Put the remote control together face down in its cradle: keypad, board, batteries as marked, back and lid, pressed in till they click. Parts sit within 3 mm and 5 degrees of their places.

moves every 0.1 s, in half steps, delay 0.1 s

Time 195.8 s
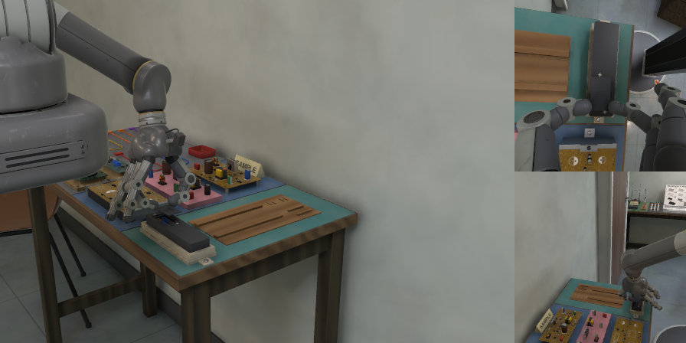C519 R451616524514594468423490437026t500474658i530600674m500523660r470608670e373497500

hold
R500502500t500502499i500503499m500497499r500504497
Ri500506497r500506496
Ri500507496r500507495
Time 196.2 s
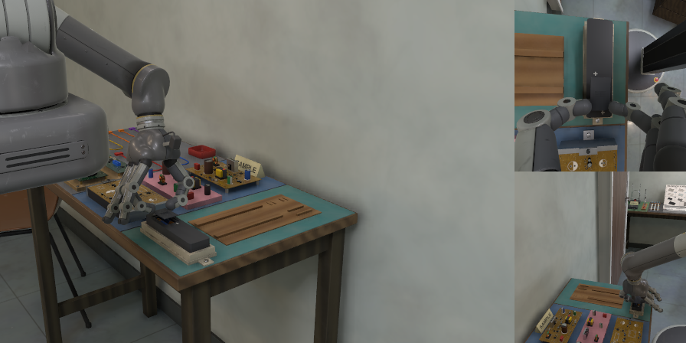C519 R451618523514593467421490439026t500474658i530600673m500523660r470608670e373498501

Ri500506496
Ri500505497r500504496
hold
hold
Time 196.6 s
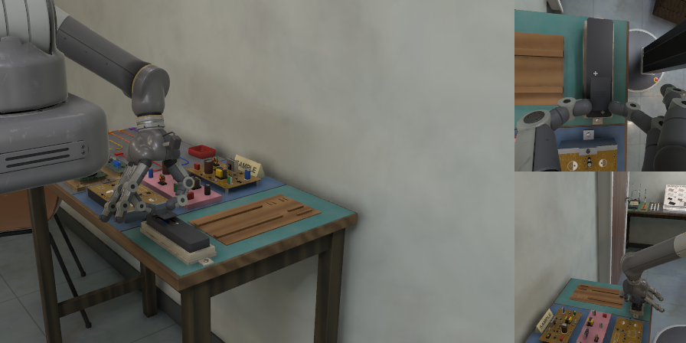C519 R451618524513593467421490439026t500474658i530608669m500524660r470614666e373498501

R500504500504500503500e498506500
R502506498505498505500e504504503
R502508498
R502506500502500502500
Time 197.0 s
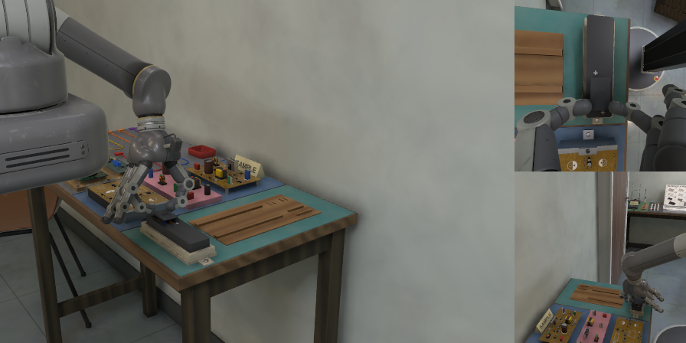C519 R451618523512594469422490439026t500474658i530610668m500524660r470610669e373499501

R500504500
Rt500501500r500505496
Rm500499500r500502499
Rt500499500m500501500r500501500
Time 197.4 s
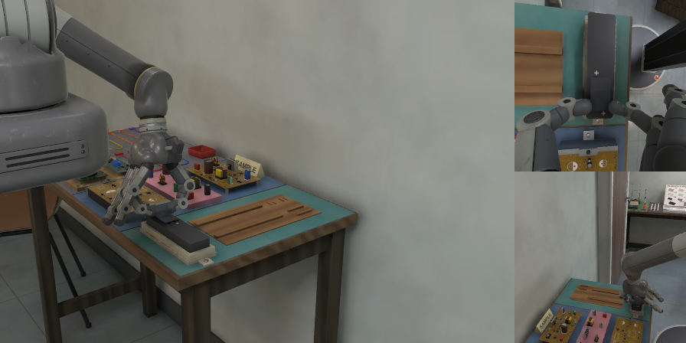C519 R451619524511595470422489439026t500474658i530610668m500524660r470610669e374499501

Rt500497500m500502500
Rm500503500
hold
Rt500498501
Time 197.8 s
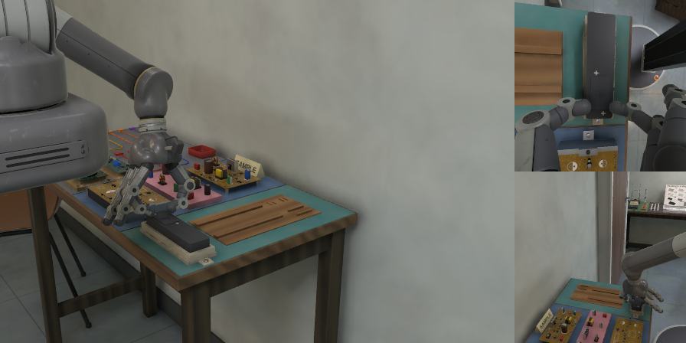C519 R451619523511595470422489439029t500473657i530610668m500525660r470610669e374499501

Rt500498501
Rt500497501
R500494500
R500488498
R499480496502500500500t500499500i500505497r500506496
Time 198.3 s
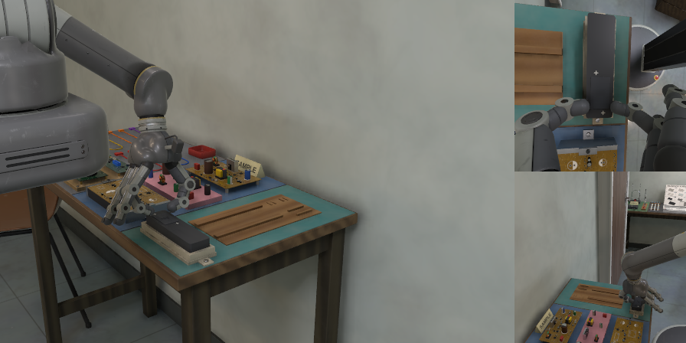C519 R451618524511595470422489439033t500470658i530610668m500527660r470610669e374498501

R495474493505500503500t500497500i500510493m500504500r500508494
R493474486509500506500t500491504i500511492m500512507r500511492
R490480480513500507500t500487512i500509493m500515516
R487486475515500507500t500484517r500506494
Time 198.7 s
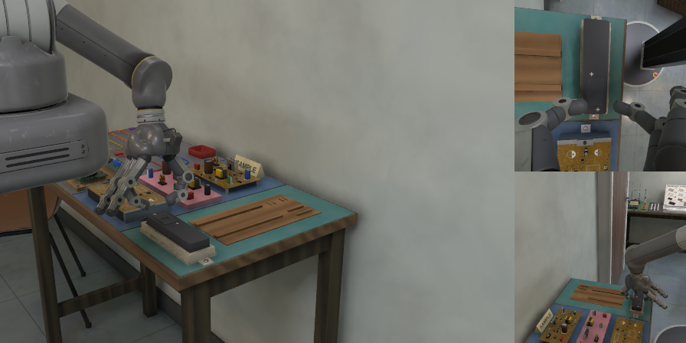C519 R449613521508596475422490438046t500465660i530620661m500534665r470619662e373492499

R485490474517500507500i500503497m500509510r500505495
R485492474517500507500
R487492475517500507500r500505496
R486494477516498509500
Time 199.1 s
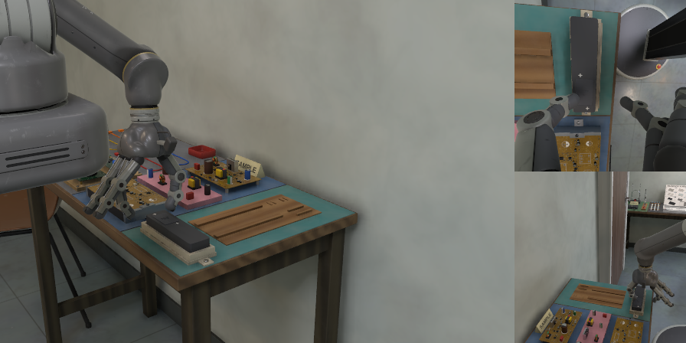C519 R446611516503599488423494437073t500451676i530624658m500547678r470619662e372483496

R488494479514498509500
R491494484509500506500r500504496
R494496491505502503500
hold
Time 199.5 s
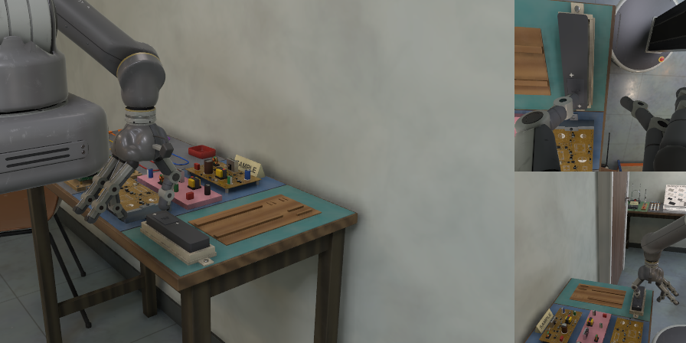C519 R443610512498600497423496436073t500451676i530624657m500547678r470622659e373476494

Rr500504496
hold
hold
hold
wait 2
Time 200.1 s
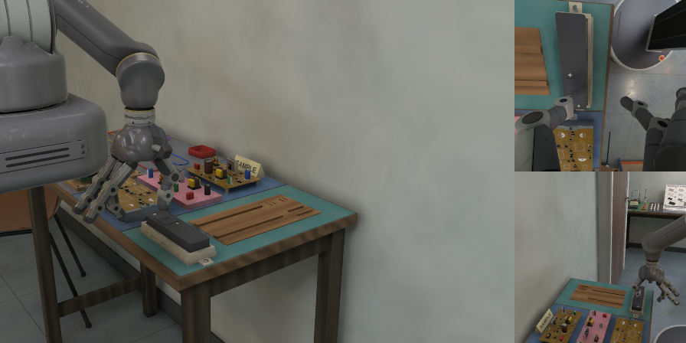C519 R443610512497600498423496436072t500451676i530624657m500547678r470622660e373476494

R500508498
R500514498
R500514498
R500512500
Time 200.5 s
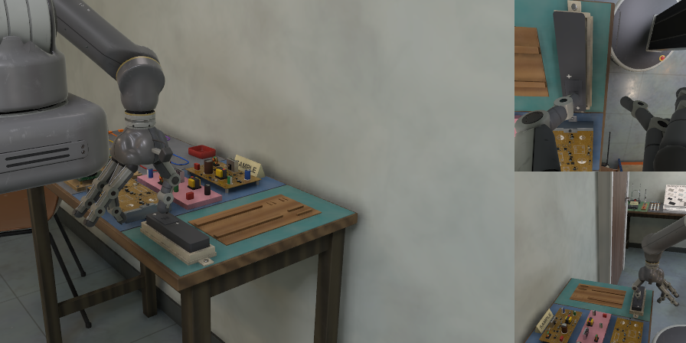C519 R443612512497600498423496437072t500451676i530624657m500547678r470622660e374477495

R500514500
R500516500e497518505
R500516498
R498520498
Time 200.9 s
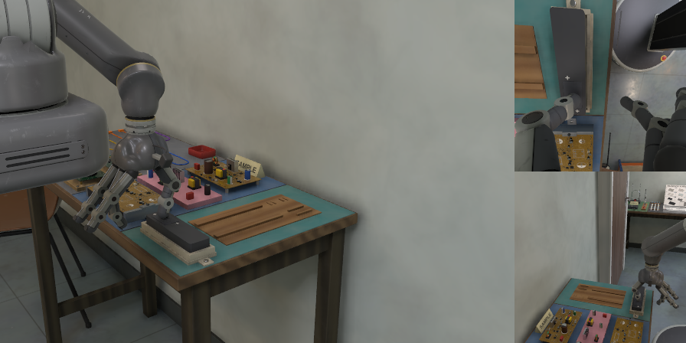C519 R443615512498600498423497437071t500452675i530624657m500547678r470622660e374480496

R498522498
R499524496t500498501
hold
R497522495t500496502
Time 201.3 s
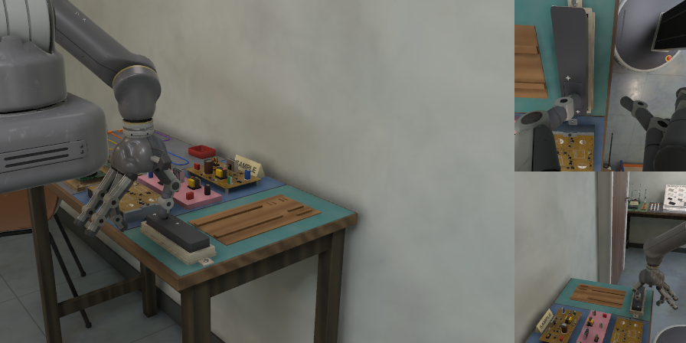C519 R443616512500600500423500436070t500453674i530624657m500547678r470622660e372481495

R498522498494500507500
hold
Rt500495503
hold
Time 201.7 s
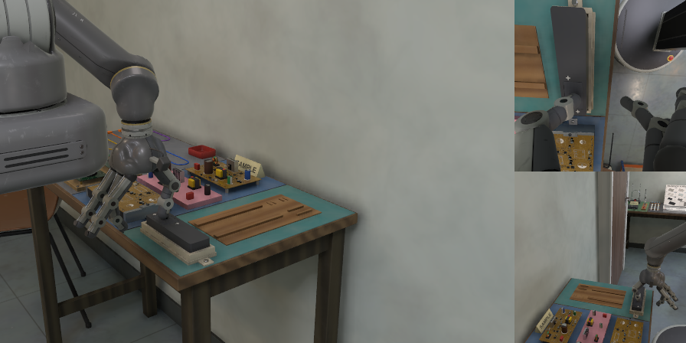C519 R443616512501600501423502436070t500453675i530624657m500547678r470622660e371481495

R498520498t500494503
R498514498
R498506498t500494502
R500488500t500494502
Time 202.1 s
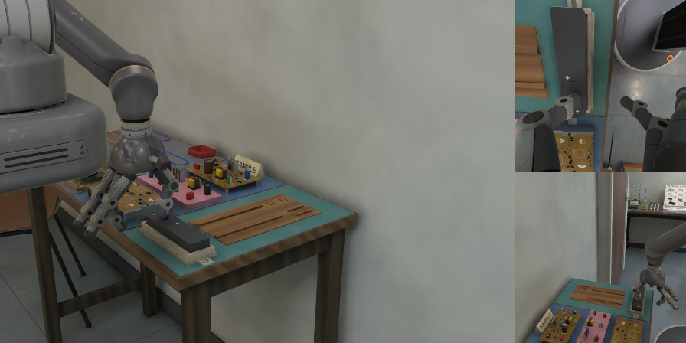C519 R443615512501600501423501436072t500452676i530624657m500547678r470622660e371480494

R503470505497500505500
R506448511505500503500t500500499e503460484
R504434519516500499500t500496498m500507499e496450471
R506430532526500495500t500488498m500516499e491442462
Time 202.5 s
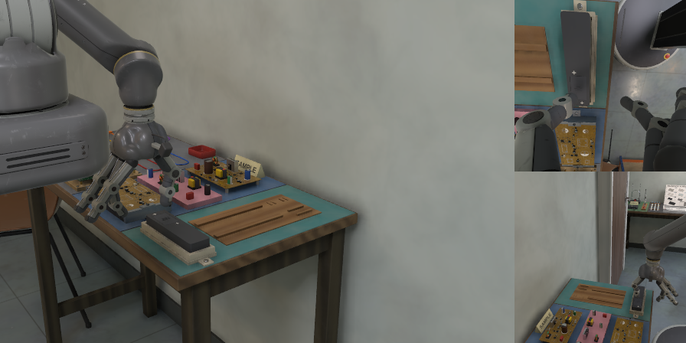C519 R444609513499600502423500436076t500447678i530624657m500547678r470622660e372475493

R510430543532500494500t500487499m500515500e489446461
R511430549538500493500e488454461
R510430551540500492500e488462461
R509438547536500491500e488472467
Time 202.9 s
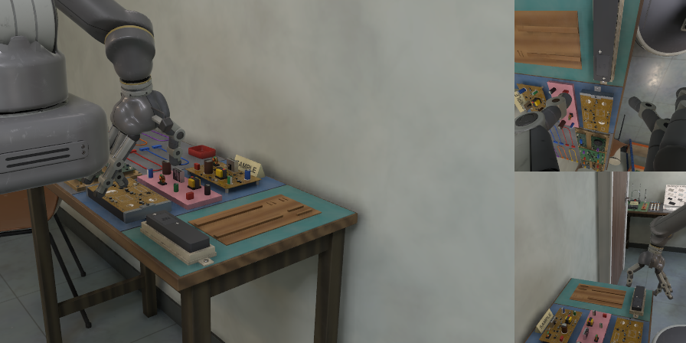C519 R446591524504596529423521439103t500436676i530624657m500562678r470622660e370463484

R509448538530500494500e489482475
R507464528521500496500
R505478517515500497500
R502490509
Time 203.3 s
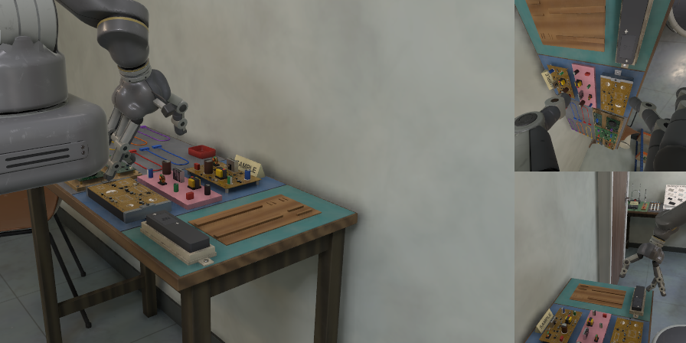C519 R448580532508588547425536445104t500435676i530624657m500563678r470622660e368458478

hold
hold
R500500500
hold
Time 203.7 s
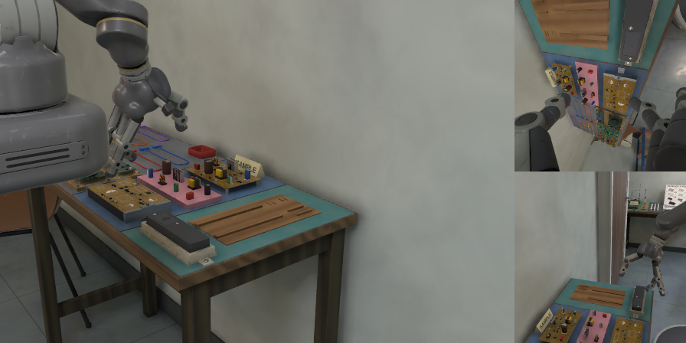C519 R448580533508587549425538446104t500435676i530624657m500563678r470622660e368458478

hold
hold
hold
hold
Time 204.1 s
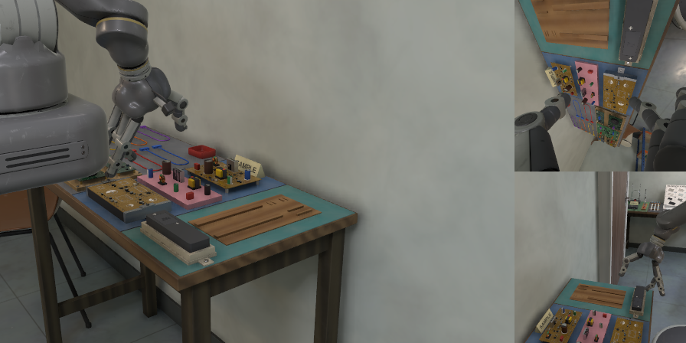C519 R448580533508587549425538446104t500435676i530624657m500563678r470622660e368458478

done
